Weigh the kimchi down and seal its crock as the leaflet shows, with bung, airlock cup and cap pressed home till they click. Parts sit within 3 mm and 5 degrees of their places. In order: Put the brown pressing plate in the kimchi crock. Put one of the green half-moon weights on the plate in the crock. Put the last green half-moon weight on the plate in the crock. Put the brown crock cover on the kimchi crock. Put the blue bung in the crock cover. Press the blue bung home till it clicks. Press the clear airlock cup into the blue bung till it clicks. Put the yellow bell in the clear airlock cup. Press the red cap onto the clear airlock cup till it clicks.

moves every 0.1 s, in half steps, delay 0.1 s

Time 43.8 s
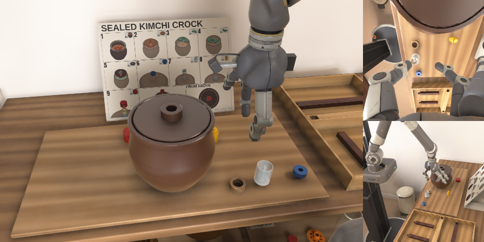C538 R540598375500600500491500600058t500458676i530624657m500540678r470625657e562454314

R590544494500474500500
R588548494500476500500
R585552495500478500500
R579560495500480500500
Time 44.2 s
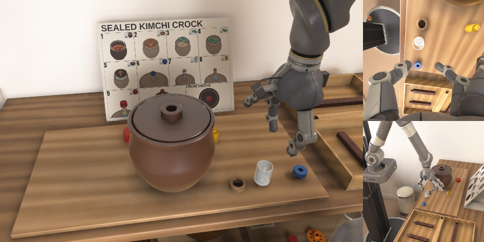C538 R559609374500600500471500596058t500458676i530624657m500540678r470625657e569456320

R566566496500482500500
R550564498500488500500
R527554498500494500500
R511536499
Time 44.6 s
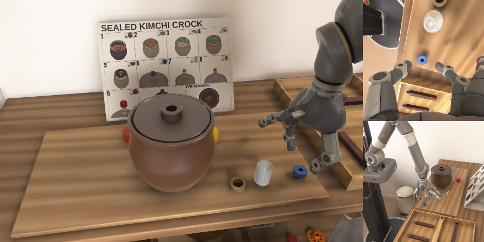C538 R573623373499600500460500592058t500458676i530624657m500540678r470625657e576462332

R503516500501500498500
hold
hold
R500506500t500504500m500496500
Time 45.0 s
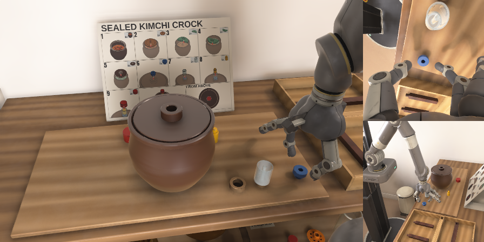C538 R573626373500600500460500591058t500458676i530624657m500540678r470625657e577465336

R500516500500502500500t500505500m500495500
R500522500t500505500m500495500
R502522501t500505500m500495500
R500518500t500505500m500495500
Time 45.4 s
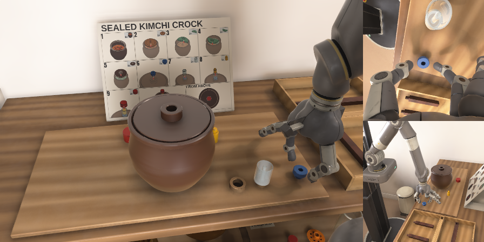C538 R573630373500600500460500592050t500462676i530624657m500535678r470625657e576467339

R500514500t500505500m500495500
Rt500505500m500495500
Rt500505500m500495500
Rt500505500m500495500
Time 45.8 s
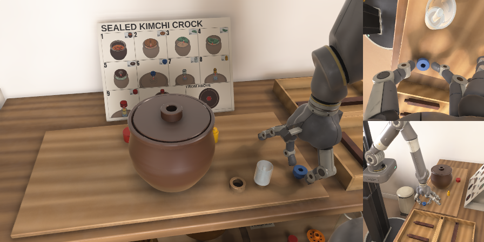C538 R573632373500600500460500592039t500468676i530624657m500529678r470625657e576470341

Rt500505500m500495500
Rt500505500m500495500
Rt500502500m500499500
Rt500505498i500498502m500492497r500498502
Rt500510497i500494505m500483494r500495505
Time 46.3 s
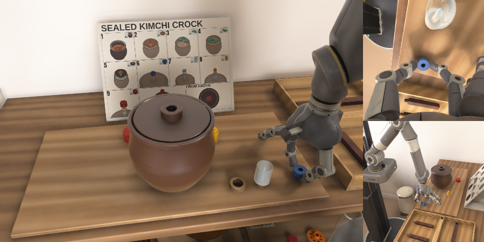C538 R573632373500600500460500592030t500472676i530624657m500525679r470625657e576469341

Rt500514495i500493506m500477491r500493506
Ri500492506r500492506
R500502500t500515495i500492506r500492506
Ri500492506r500492506
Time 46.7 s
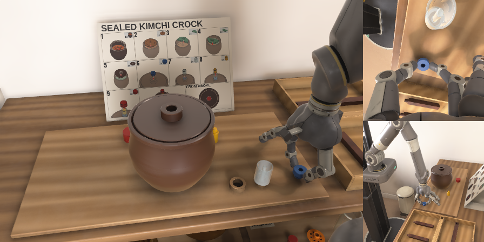C538 R573632373500600500460500592027t500473676i530618662m500523677r470618663e576469341

Ri500492505r500492505
Ri500492505r500492505
Ri500492505r500492505
Ri500492505r500492505
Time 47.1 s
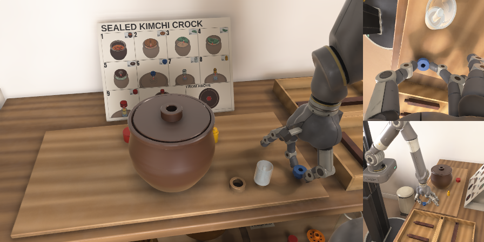C538 R573632373500600500460500592027t500473676i530608669m500523677r470608669e576470341

R498486499i500492505r500492505
R498460499i500492504r500493504
R493432500
R484410501
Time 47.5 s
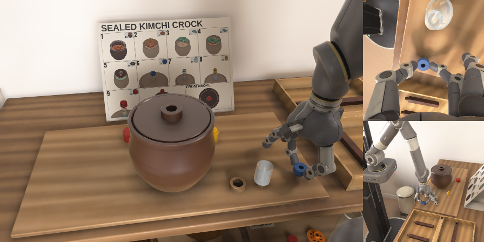C538 R573628373500600500460500592027t500473676i530599675m500523677r470600674e576467338

R470402502
R455404503i500498501r500499500
R436414504
R422426506
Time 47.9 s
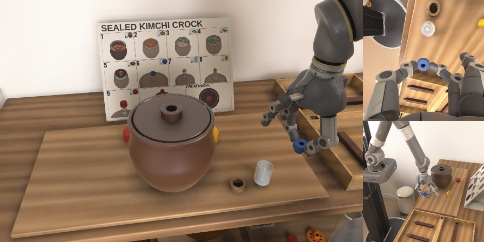C538 R567608373500600501460499592027t500473676i530596676m500523677r470597676e575455321

R411438507r500498501
R404450507
R398458508
R395464508
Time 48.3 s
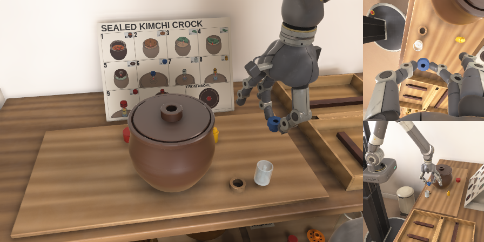C538 R548594374500600500460500592027t500473676i530594677m500523677r470595676e570451311

R398466508
R398466508500498500500
R397464506
R397466506
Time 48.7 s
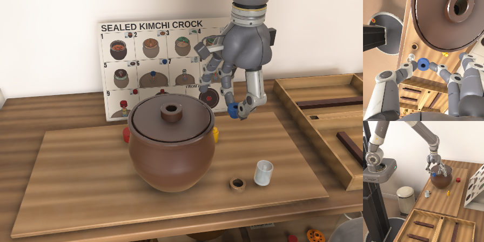C538 R525586376501600500460500592027t500473676i530594677m500523677r470595677e563452311

R397472506
R398478508
R414492507
R439512504
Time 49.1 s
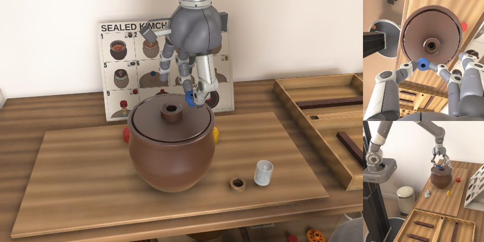C538 R503579377501600500460500592027t500473676i530594677m500523677r470595677e555456314

R466518502
hold
R500500500
hold
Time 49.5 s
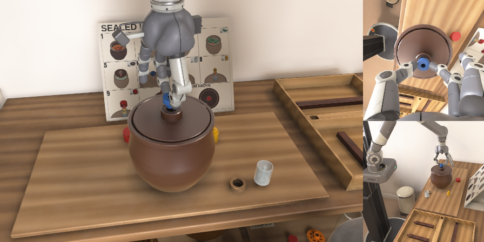C538 R493582378501600500460500592027t500473676i530594677m500523677r470595677e550459317

R500500500
R500502500499500502500
R502506501496500502500
R503510502494500501500
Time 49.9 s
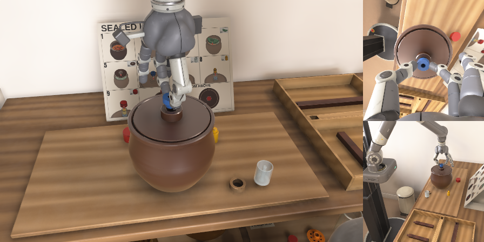C538 R493582378500600500460500592027t500473676i530594677m500523677r470595677e550459317

R502514504
R500516500
R500514500
R500510500
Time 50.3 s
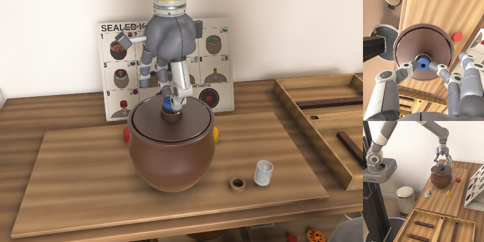C538 R494585378500600497460502591027t500473676i530594677m500523677r470595677e549461319

hold
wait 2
Rt500508498m500489497
R500498500t500499500m500499500
Rt500498500m500501500
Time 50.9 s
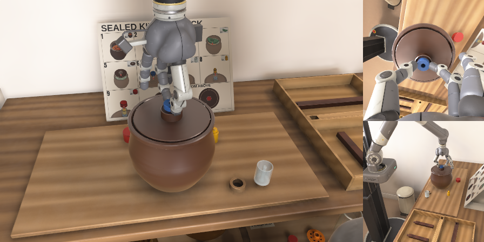C538 R494586378500600497460502591027t500473676i530594677m500523677r470595677e549461319

Rt500497500m500502500
Rt500497500m500503500
Rt500495500i500509496m500506500r500509496
Ri500517491m500506500r500517491
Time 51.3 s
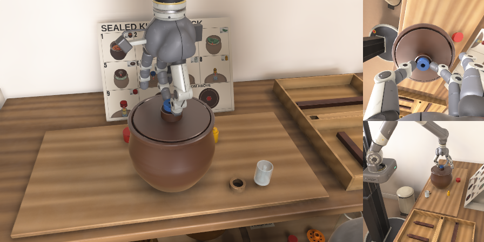C538 R494586378500600497460502591033t500470676i530594677m500526678r470595677e549461319

Ri500523486r500517490
R501496498t500505500i500523483m500495500r500522484
R501482498503500500500t500505500m500495500r500516487
R502470497506500499500t500505500
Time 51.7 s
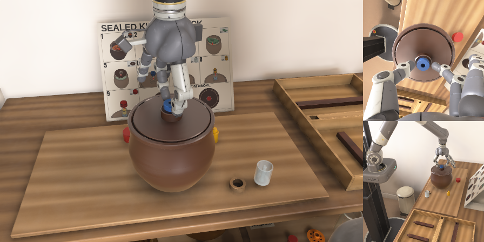C538 R494585378500600497460502591041t500467676i530616664m500531678r470613666e549461319

R502476497t500505500i500503497m500495500
Rt500505500m500495500
R500498503t500505500m500495500
R499498502t500505500m500495500
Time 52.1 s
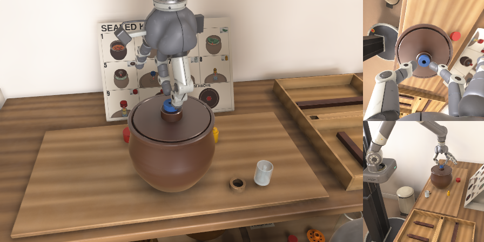C538 R494581378500600500460500592028t500473676i530624657m500524678r470624657e550459316

Rt500505500m500495500
Rt500505500m500495500
R500502500t500505500m500495500
R502504501t500505500m500495500
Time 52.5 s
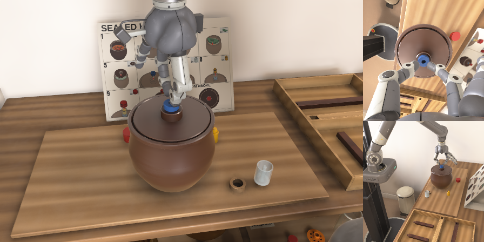C538 R494581378500600500460500592017t500478676i530624657m500518678r470624657e550459316

Rt500505500m500495500
R500502500t500505500m500495500
R500506500t500505500m500495500
R500512500t500505500m500495500
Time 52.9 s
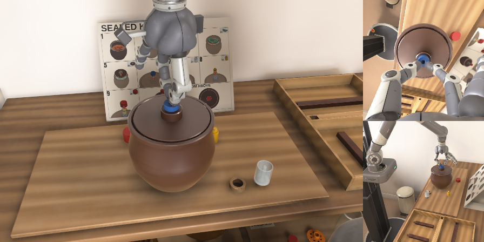C538 R494581378500600500460500592006t500484676i530624657m500513678r470624657e550459317

R500516500t500505500m500495500
R501522498t500502499m500497499
R501528498t500505498i500498502m500493497r500497503
R500534500i500497503r500496504
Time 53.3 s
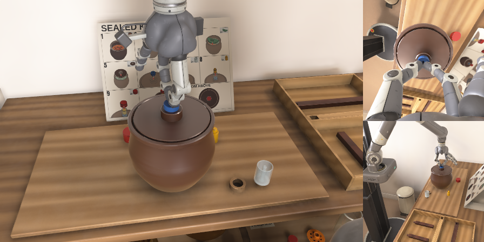C538 R494582378500600500460500592000t500486677i530624657m500509678r470624657e550459317

R501536498t500507497i500496504m500494498r500495505
R501538498i500494505m500493498r500492506
R500540500t500508497i500492506m500491497
R500538500t500509497i500492506m500490497
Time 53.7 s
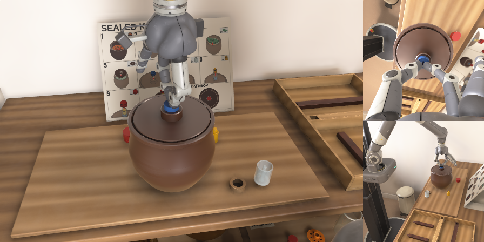C538 R494583378499600500460499592000t500485676i530621660m500508676r470619662e549460318

R501528498t500510497i500492506m500489497r500493505
R499514502t500509497i500493505m500490497r500493505
R500504500t500510497i500492505m500489496r500493505
R500496500t500511496m500488495r500493504
